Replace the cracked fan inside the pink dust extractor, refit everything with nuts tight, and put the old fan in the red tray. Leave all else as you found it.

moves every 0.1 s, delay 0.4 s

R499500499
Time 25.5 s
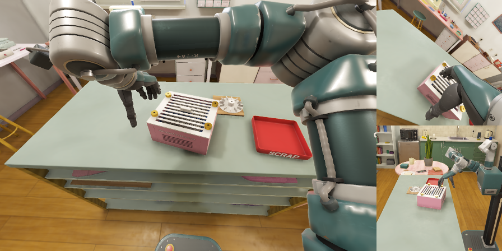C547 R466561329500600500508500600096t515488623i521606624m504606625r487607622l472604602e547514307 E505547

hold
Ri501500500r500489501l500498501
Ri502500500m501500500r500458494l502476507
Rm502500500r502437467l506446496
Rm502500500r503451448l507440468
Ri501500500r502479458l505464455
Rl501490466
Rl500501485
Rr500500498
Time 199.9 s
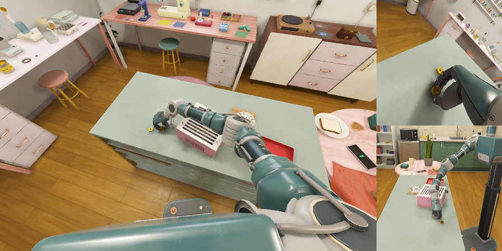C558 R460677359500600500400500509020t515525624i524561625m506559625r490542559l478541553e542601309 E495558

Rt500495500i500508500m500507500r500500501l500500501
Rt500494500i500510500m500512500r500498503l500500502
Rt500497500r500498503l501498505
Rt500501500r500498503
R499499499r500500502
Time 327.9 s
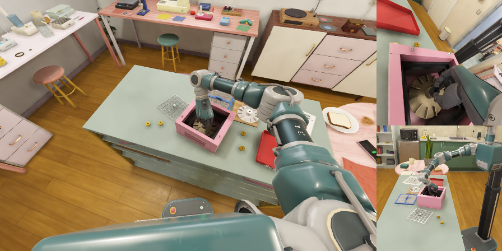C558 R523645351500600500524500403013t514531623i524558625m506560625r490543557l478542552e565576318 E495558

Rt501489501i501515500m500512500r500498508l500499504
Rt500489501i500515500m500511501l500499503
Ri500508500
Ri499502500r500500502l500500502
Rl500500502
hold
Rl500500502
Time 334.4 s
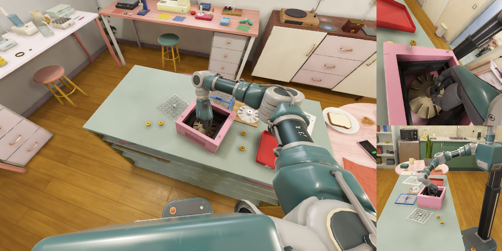C558 R523647350499600500522500403021t517525624i524564625m506559625r490542557l478541552e566575318 E495558

R502496500
hold
hold
R500499500500500500500t499503499i500497499m500496498
Rt502502499r500500501l501499501
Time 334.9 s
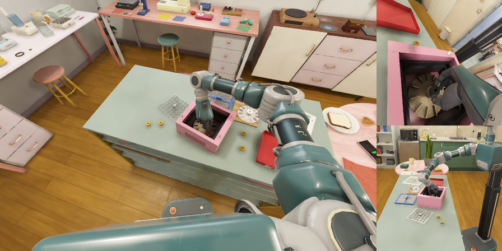C558 R523646350499600500524500403022t516525624i523564625m506559625r490543556l478542551e566575318 E495558

Rt503502499m499495498
R500501500
Rt501502500m500495498r500500499l500500499
Rt500499501i500504501m500500499r500499501l500500501
Rt500493501i500510501m500508500r500498504l500499503
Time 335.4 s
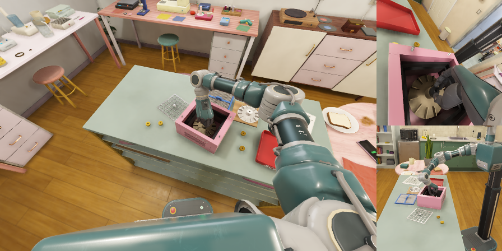C558 R523645350499600500524500403013t514531623i523558624m506560625r490543557l478541552e566575318 E495558

Rt500490501i501514501m500513500r500499505l501498507
Rt500489502m500512501r500499504
Rt500494501
Ri500502500r500500502l500500502
Rr500500502
Rr500500502
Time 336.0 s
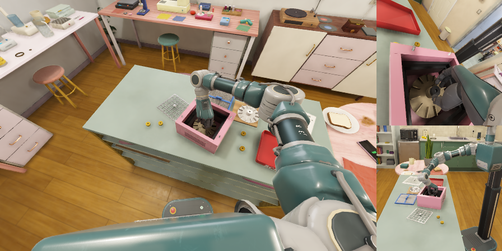C558 R523646350499600500524500403035t515522624i524572625m506571625r490541562l479539557e566575318 E495558

Rr500500502
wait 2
R498498499r500499501
R498496499500502500500
R498496499500510500500
R499498499500519500500
R500499499500527500500
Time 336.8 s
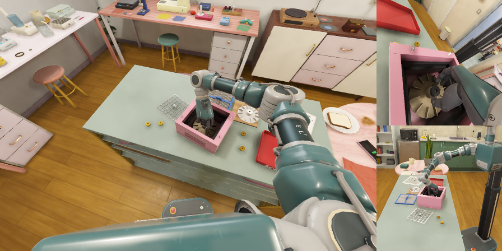C558 R523646350499600500524500403039t515519625i524574625m506573626r490541565l479539559e566575318 E495558

R499499499500532500500
R499499499500534500500e519503491
R499498499500534500500
R499498499500534500500
R499499498500532501500
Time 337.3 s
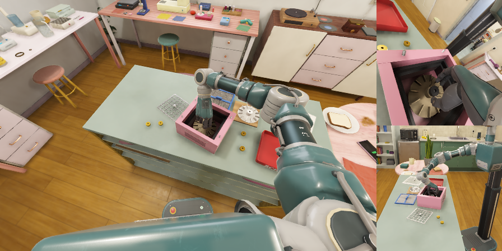C558 R523645350500600500499500400039t515519625i524574625m506573626r490540566l479539559e569576316 E495558

R499499499500526501500
R499499499500519500500e513500492
R499499499500510500500
hold
hold
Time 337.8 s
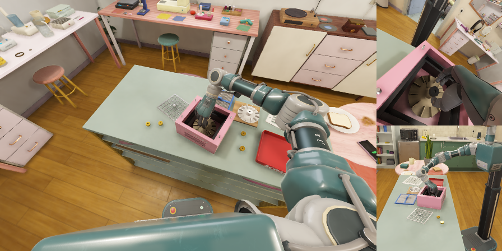C558 R522644350500600500437500422039t515519625i524574625m506573626r490540566l479539559e583578309 E495558

R499503499
R498507499
R498508499
R499507499
R499505498
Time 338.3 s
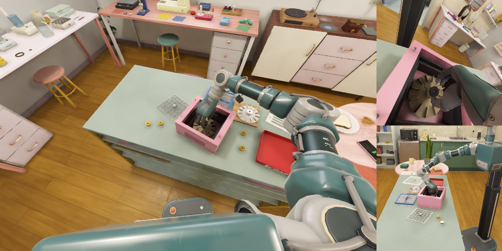C558 R522644350500600500427500431039t515519625i524574625m506573626r490540566l479539559e584578308 E495558

R499503498
hold
hold
Rt500504500i500498501m500497500
Rt500506500i500496501m500494500
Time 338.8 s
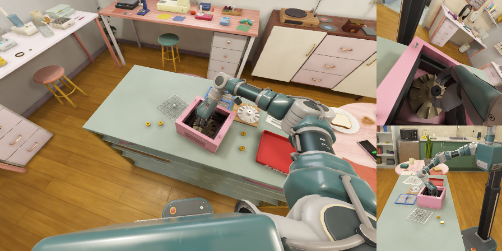C558 R522648350500600500428500431039t515519625i524574625m506573626r490540566l479539559e583580308 E495558

Ri500495500
Rt500505500i500493500m500494500
Rt500500499i500493500m500494500
Rt500499500i500494500m500494500
Ri500493500m500494500
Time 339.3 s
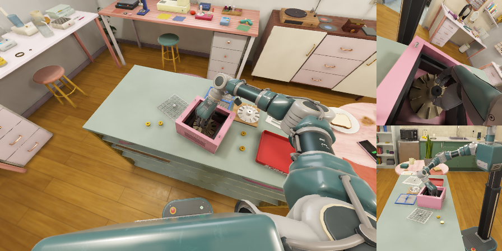C558 R522648350500600500428500431031t515524625i524570626m506568626r490540566l479539559e583580308 E495558

Ri500493499m500494499
Rt500505499i499497499m500498499
R500500500t501511498i499496498m500497498r500501498l500500498
Rt501516496i498494497m500495497r500500497
Rt501514497r500500497l501500497
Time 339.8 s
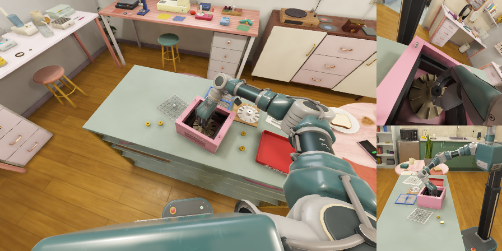C558 R522648350500600500428500431024t515522625i524562626m506561626r490540566l479539559e584580308 E495558

Rt501512497r500500497
Rr500500497l501501498
Ri499492498r500500497l501501498
hold
Rr500500497l500500498
hold
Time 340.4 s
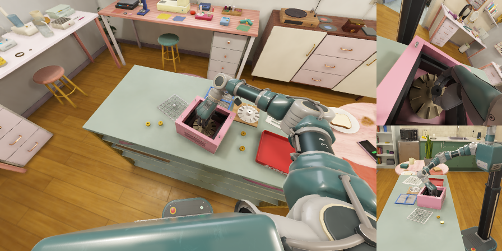C558 R522648350500600500428500431022t515525624i524562625m506561625r490540563l479539556e583580308 E495558

Rr500501497l500500498
R500499499500497500500
R500499499500483500500
R500499499501467500500i499493498r499501499l500501499
R500499499501458499500e469494519
R500499498500457499500t496510497m500496498r499502499
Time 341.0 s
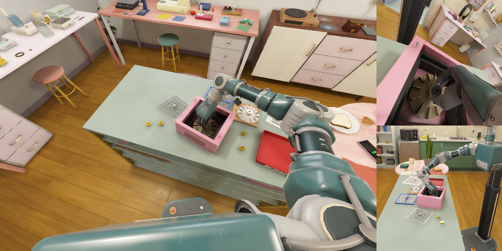C558 R522648350500600500428500431022t515525624i524562626m506561625r491541557l479540552e583580308 E495558

R501499498500457499500
R499499499500459500500t492509498m500495498
R498499500501473500500t491509498
R497498500501489499500t488508498e493495504
R498497499t487508498m501495498
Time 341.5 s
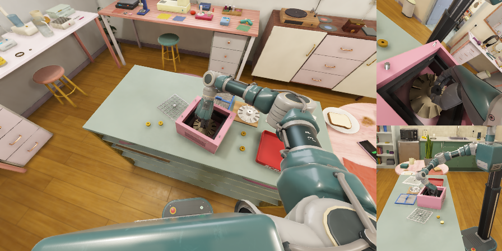C558 R523648350500600500475500403020t520526624i524562626m506561625r490542556l478541551e572578314 E495558

R497496499i499496499m501493498
R495495499m500491496
R494494499
hold
R495498498500500501500i500500499
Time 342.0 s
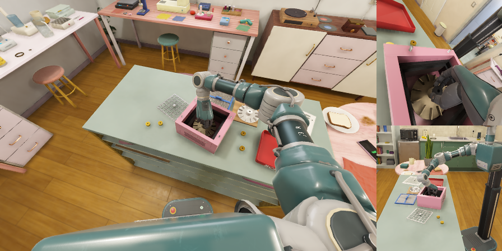C558 R524648350500600500515500401018t521527624i524558625m506563626r490543556l478541551e566576317 E495558

Rt497507498i499498499m500491497
Rt501504499i500501500m500493498
Rt503502500i500502501m500495499r500500501
Rr500500502l500500501
Rm499496498r500499502l500499502
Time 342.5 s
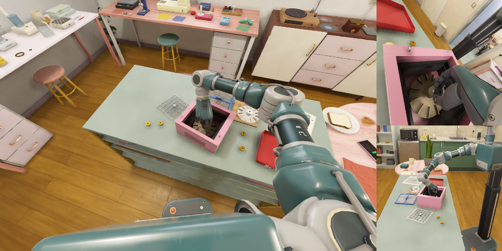C558 R523646350500600500515500401019t511526624i523557624m506563626r490543556l478541551e566576318 E495558

Rt501506499i500499500m499495498r500499502
hold
R501500499
hold
hold
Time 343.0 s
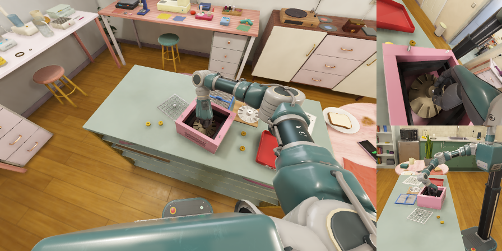C558 R523646350500600500515500401021t514524624i523559625m507562626r490542558l478541552e566576318 E495558

hold
R499495499
R499489498t501504499m500496499r500500501l501500501
R499481498500502500500
R500476497500504500500r500500501
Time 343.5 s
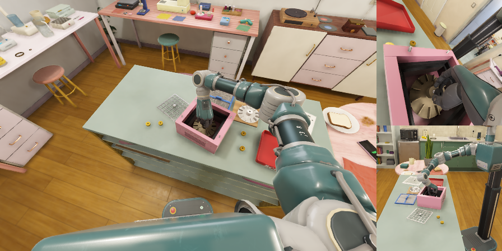C558 R523646350500600500515500401019t514526624i523557625m506561625r490542559l478540553e567576318 E495558

R502474495500507500500
R504476492500509500500
R506477490500512500500e519491494
R507479488500515500500e523490491
R509482485500518500500
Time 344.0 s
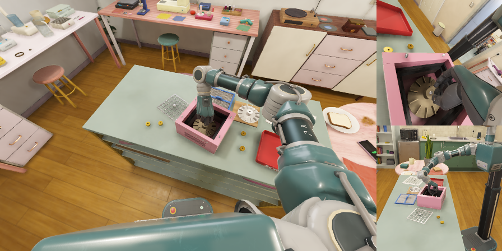C558 R523638350500600500511500401019t515526624i523557625m506561626r490542560l479540554e571572317 E495558

R510486482500519500500
R512489480499519500500
R513491479499519500500
R515493477500519500500
R516495475500519501500
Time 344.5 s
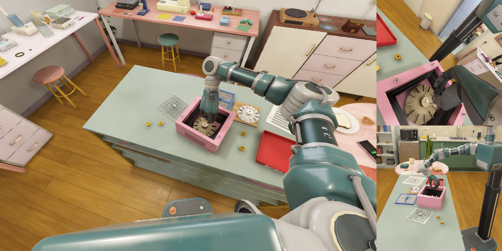C558 R527629345500600501488501401019t515526624i523557625m506561626r490542560l479540554e581569313 E495558

R518497473500518501500
R519499471500518500500e533491465
R519502470500519500500
R519504471500519500500
R518507473499519500500
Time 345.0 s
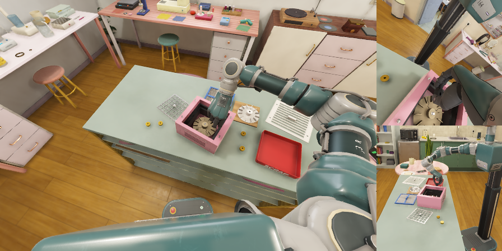C558 R536624332500600500451500413019t515526624i523557625m506561626r490542560l479540554e602567297 E495558

R516510475499519500500
R514512477500519500500
R513514480500518500500
R511516482500518501500
R510518484500519501500
